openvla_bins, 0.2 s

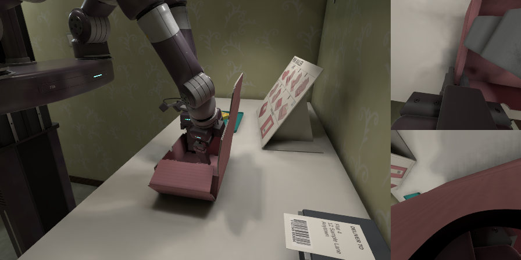R 51 48 705, 21 61 76, -44 76 -49, 93. L -6 50 781, 3 92 39, -27 39 -88, 13. Base. Camera 365, -3 -93 -37

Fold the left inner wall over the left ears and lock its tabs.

128 129 129 128 128 128 251 129 127 129 127 127 128 32 128 128 128
